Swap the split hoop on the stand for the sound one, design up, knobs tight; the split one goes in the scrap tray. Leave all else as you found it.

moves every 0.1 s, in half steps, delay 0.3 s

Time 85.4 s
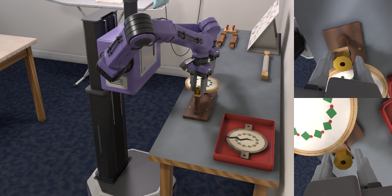C530 R552674559500600500583500444042e493588508 L568674606500600500583500444041e578645685

R500500500500356500500 L500498500500356500500
R500500500500356500500 L500498500500356500500e495460511
R500500500500358500500 L500498500500358500500
R500500500500358500500 L500500500500358500500
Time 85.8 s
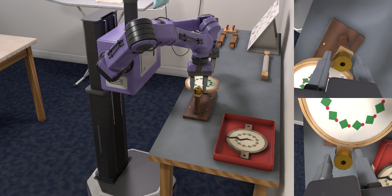C530 R552674559500600500598500521042e494591506 L568674606500600500598500521041e578637687

R498500499500356500500 L500500500501358498500e493456507
R500500500501356498500 L500500500501356498500
R499500502501356498500 L500500500500356500500
R500500500500356500500 L500500500500356500500e489458505
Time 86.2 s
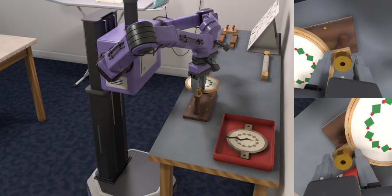C530 R552674559500600500553500585042e494593504 L568674606500600500553500585041e577630689

R500500500500356500500 L500498500500358500500
R500500500500356500500 L500498500500358500500e489462502
R500500500500358500500 L500498500500358500500
R498500499500358500500 L500500500500356500500e487460501
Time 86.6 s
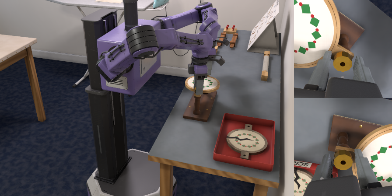C530 R552674560500600500475500597042e495595503 L568674606500600500474500597041e575623689

R500500500500356500500 L499500502500356500500
R500500500500356500500 L499500502500356500500e486460500
R500500500500356500500 L500500500500358500500
R500498500500356500500 L498500499500358500500e483458496
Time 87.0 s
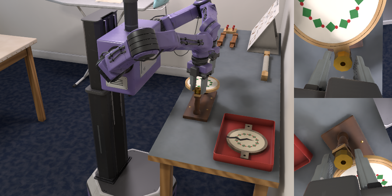C530 R552674559500600500413500549042e495597501 L568674606500600500413500549041e573616689

R500500500500356500500 L498500499500358500500
R500500500500356500500 L498498499500356500500e479456495
R500500500500358500500 L500498500500356500500
R500500500500358500500 L500498500500356500500e476454493
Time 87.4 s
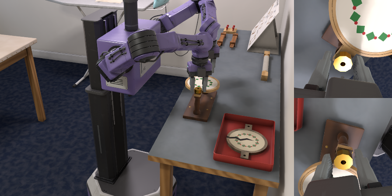C530 R552674560500600500404500470042e496598501 L568674606500600500404500471041e570609689

R500498500500358500500 L500500500500356500500
R500500500500364500500 L500500500500364500500e473454489
R500500500500400500500 L500500500500402500500
L500498500500446500500
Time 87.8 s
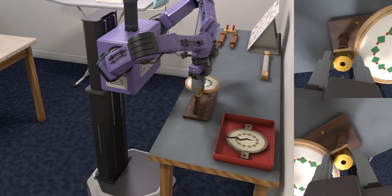C530 R552674560500600500455500411042e496599500 L568674606500600500456500410041e566601687

hold
R500500500499496502460 L502500501500496500460
R499500502500500500460 L500500500500500500460
R497500501500500500470 L500500500500500500460
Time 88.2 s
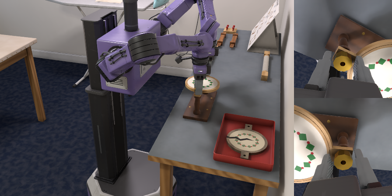C530 R552674559500600500497500400042e496600500 L568674606500600500497500400041e563596686

L500500500500500500490
R497500501500508500500 L500500500500508500490
R497500501500544500500 L500500500500546500490
R499500502500588500500 L500500500500590500500e521536512
R499500502500624500500 L500500500500624500500
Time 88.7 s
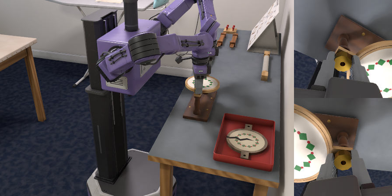C530 R552674559500600500497500400030e496600500 L568674606500600500498500400029e563596686

R499500502500640500500e498490506 L500500500500638500500e530554513
R499500502500644500500 L500500500500642500500
R499500502500646500500 L500500500500644500500e526550508
R499500502500646500500 L500500500500644500500
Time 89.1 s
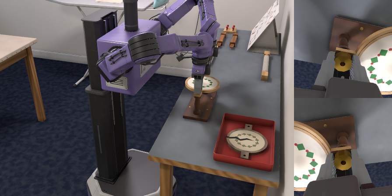C530 R552674559500600500453500412030e496599500 L568674606500600501452500412029e567602688

R499500502500646500500 L500500500500644500500e522550507
R499500502500644500500 L500500500500642500500
R499500502500644500500 L500500500500642500500
R499500502500646500500 L500500500500644500500e517544504
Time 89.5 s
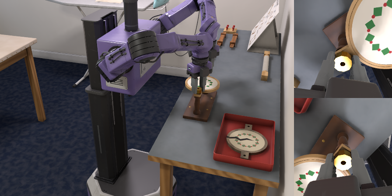C530 R552674559500600500404500474030e496598501 L568674606500600500403500474029e571610689

R499500502500646500500 L500500500500644500500
R499500502500646500500 L500500500500644500500e516548501
R499500502500644500500 L500500500500644500500
R500500500500644500500e496486509 L500500500500644500500e514546497
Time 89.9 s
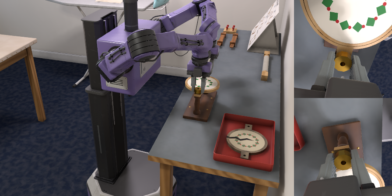C530 R552674559500600500414500551030e495597501 L568674606500600500414500552029e573617690

R502500501500644500500 L500500500500644500500
R500500500500644500500 L500500500500642500500e511546498
R500500500500644500500 L500500500500642500500
R500500500500644500500 L500500500500642500500e509544494
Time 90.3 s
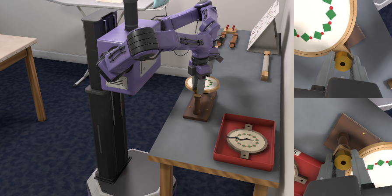C530 R552674559500600500478500598030e495595503 L568674606500600500479500598029e575624689

R500500500500644500500 L500500500500644500500
R500500500500644500500 L500500500500644500500e508546488
R500500500500644500500 L500500500500644500500
R500500500500642500500 L500500500500644500500e508548488
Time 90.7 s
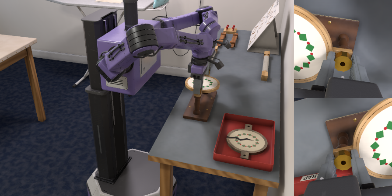C530 R552674560500600500556500583030e494593504 L568674606500600500555500583029e577631688

R500500500500642500500 L500500500500644500500
R500500500500644500500 L500500500500644500500e504550483
R500500500500644500500e493480517 L500500500500642500500
R500500500500644500500 L500500500500642500500
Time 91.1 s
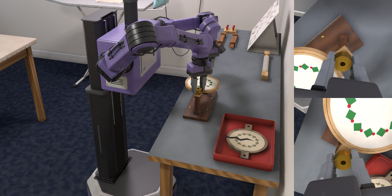C530 R552674560500600500598500517030e494591505 L568674606500600500598500517029e578639687

R500500500500636500500 L500500500500636500500
R498500499500598500500 L500500500500598500500
R498500499500556500500 L500500500500556500500
hold
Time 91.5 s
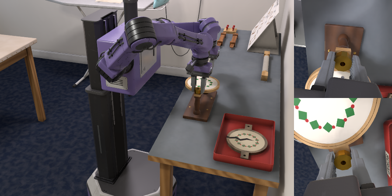C530 R552674560500600500581500441030e493588508 L568674606500600500581500441029e578646684

hold
hold
hold
R498500499500498500512 L500500500500498500512
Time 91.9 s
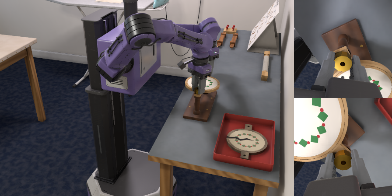C530 R552674560500600500556500417030e493588509 L568674606500600500556500417029e578648684

hold
R500498500
hold
R502498501500476500500 L499500502500476500500e500500500
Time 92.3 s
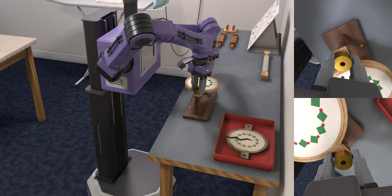C530 R552674559500600500556500417042e492588509 L568674606500600500557500418041e578648684

R500500500500434500500 L499500502500434500500
R500500500500392500500 L500500500500392500500
R500500500500366500500 L500498500500368500500
R500500500500358500500 L500498500500360500500e498450518
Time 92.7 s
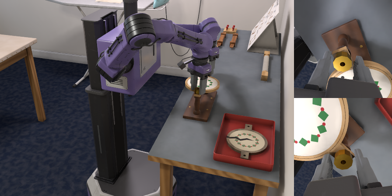C530 R552674560500600500565500424042e493588508 L568674606500600500566500425041e578648684

R500500500500356500500 L500498500500358500500
R500500500500356500500 L500500500500356500500e495456511
R499500502500358500500 L500500500498356499500
R500500500500358500500 L500500500500356500500e494458513
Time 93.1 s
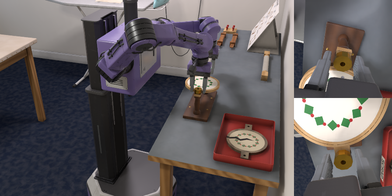C530 R552674559500600500600500491042e494591506 L568674606500600500600500490041e578640686

R500500500500358500500 L500498500500358500500
R500500500500356500500 L500498500500358500500e493458507
R500500500500356500500 L500500500500358500500
R498500499500356500500 L500500500500356500500e491460506
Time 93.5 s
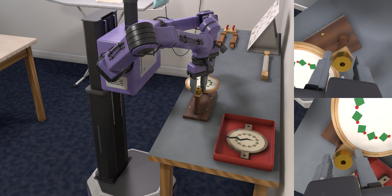C530 R552674560500600500576500565042e495593504 L568674606500600500575500566041e577632688

R500500500501356498500 L500500500500356500500
R500500500501356498500 L500498500500356500500e491462503
R500500500500356500500 L500500500500358500500
R500500500500356500500 L500500500500358500500
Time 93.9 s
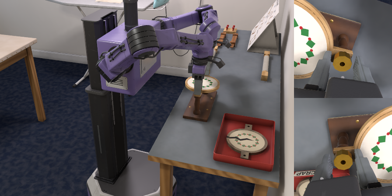C530 R552674559500600500505500600042e495595503 L568674606500600500505500600041e576625689

R499500502500356500500 L500500500500358500500e487456498
R500500500500356500500 L500498500500356500500
R500498500500358500500 L498498499502356501500e487458498
R498500499500358500500 L500500500502356501500
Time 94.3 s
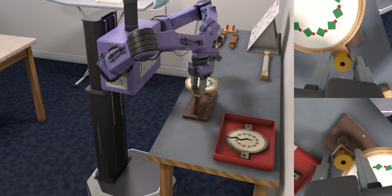C530 R552674560500600500431500573042e495597501 L568674606500600500431500573041e574618690

R500500500500358500500 L500500500500356500500e485460494
R500500500500356500500 L500500500500358500500
R500500500500356500500 L499500502500358500500e481458497
R500498500500356500500 L499500502500358500500
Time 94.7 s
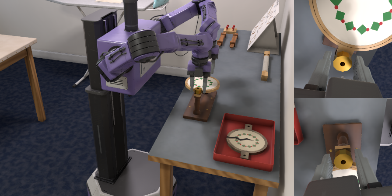C530 R552674560500600500400500501042e496598500 L568674606500600500400500500041e571611689

R500500500500356500500 L500500500500356500500e476454493
R500500500500356500500 L500498500500356500500
R500500500500356500500e501498503 L500498500500356500500e473454489
R500500500500380500500 L500498500500382500500
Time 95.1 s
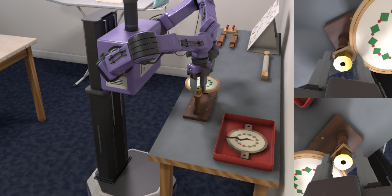C530 R552674560500600500430500428042e496599500 L568674606500600500431500428041e568604688

R500500500500424500500 L500500500500424500500
R500500500 L500500500
hold
R500500500500498500460 L500500500500498500460
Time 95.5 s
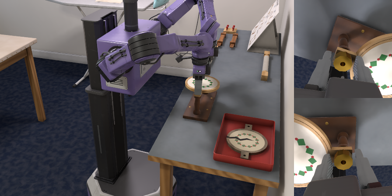C530 R552674560500600500493500400042e496599500 L568674606500600500493500400041e564597686

R500500500500500500460 L500500500500500500460
R500500500500500500460 L500500500500500500460
R500500500500500500490
R500500500500500500490 L500500500500500500463
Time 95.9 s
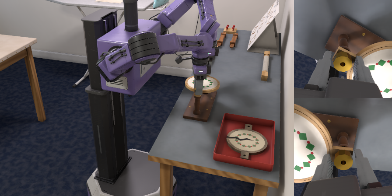C530 R552674559500600500497500400030e496599500 L568674606500600500498500400041e563596686

R500500500500500500490
R500500500500526500500 L500500500500526500500
R500500500500570500500 L500500500500570500500e516526508
R500500500500614500500 L500500500500614500500
R500500500500638500500 L500500500500638500500e530552513
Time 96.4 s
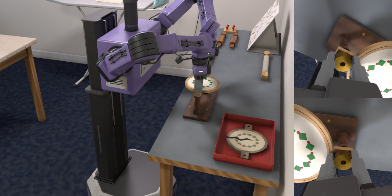C530 R552674559500600500497500400030e496599500 L568674606500600500498500400029e563596686

R500500500500646500500 L500500500500646500500
R499500502499648502500 L500500500500648500500e528554512
R499500502499648502500 L500500500500648500500
R499500502500650500500 L500500500500648500500e523552508
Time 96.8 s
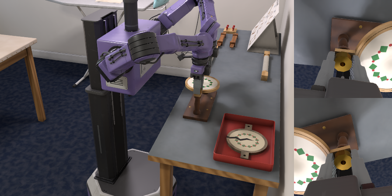C530 R552674559500600500442500419030e496599500 L568674606500600500442500419029e568603688

R499500502500650500500 L500500500500648500500
R499500502500650500500 L500500500500650500500e519550503
R499500502500648500500 L500500500500650500500
R500500500500648500500 L500500500500650500500
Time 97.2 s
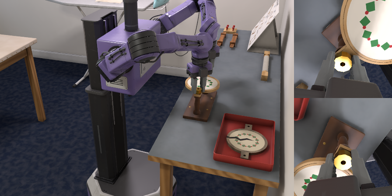C530 R552674559500600500401500489030e495598501 L568674606500600500401500488029e571612689

R500500500500648500500 L500500500500648500500e514544500
R500500500500650500500 L500500500500648500500
R500500500500650500500e497488508 L500500500500648500500e513550499
R500500500500650500500 L500500500500648500500
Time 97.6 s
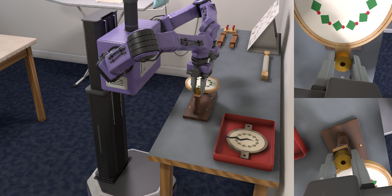C530 R552674559500600500425500566030e495597501 L568674606500600500425500567029e574618689

R500500500500648500500 L500500500500648500500e511546498
R500500500500648500500 L500500500500650500500
R500500500500648500500 L500500500500650500500e509546494
R500500500500650500500 L500500500500650500500
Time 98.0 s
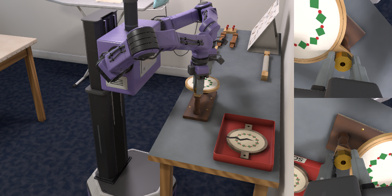C530 R552674559500600500499500600030e495595503 L568674606500600500499500600029e576626689

R500500500500650500500 L500500500500648500500e508550488
R500500500500650500500 L500500500500648500500
R500500500500648500500e494482513 L500500500500648500500e506552487
R500500500500648500500 L500500500500648500500
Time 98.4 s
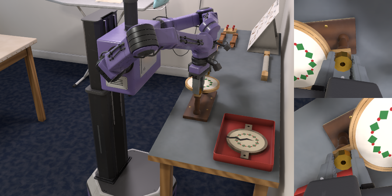C530 R552674560500600500574500568030e495594504 L568674606500600500574500567029e577633688

R500500500500624500500 L500500500500624500500
R500500500500580500500 L500498500500580500500
hold
hold
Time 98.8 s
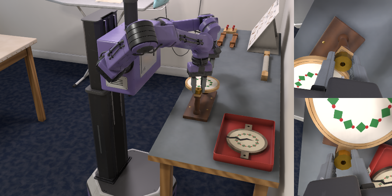C530 R552674560500600500600500491030e494591506 L568674606500600500600500491029e578641686

hold
hold
R500500500500500500512 L500498500500500500512
hold
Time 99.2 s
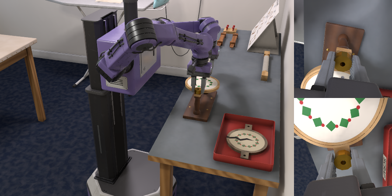C530 R552674560500600500594500467030e494590506 L568674606500600500594500467029e578642686

hold
hold
R500498500500492500500 L500500500500492500500
R500498500500454500500 L500500500500454500500e499488504
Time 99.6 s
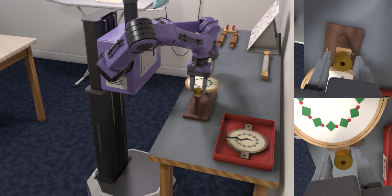C530 R552675560500600500594500466042e494590506 L568674606500600500594500466041e578642686

R500498500500408500500 L500500500500408500500
R500500500500372500500e501508491 L499500502500372500500e496462509
R500500500500356500500 L500500500500356500500
R500500500501352498500 L500500500500352500500
R500500500500352500500 L500500500500352500500e493454510
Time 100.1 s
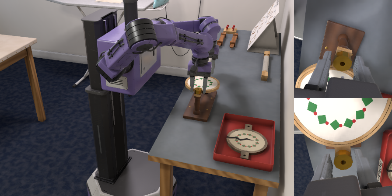C530 R552674560500600500600500495042e494591505 L568674606500600500600500495041e578639687

R498500499500352500500 L500500500500352500500
R500500500500352500500 L500500500500352500500e493460507
R499500502500352500500 L500500500500352500500
R499500502500350500500 L500498500500350500500e491458503
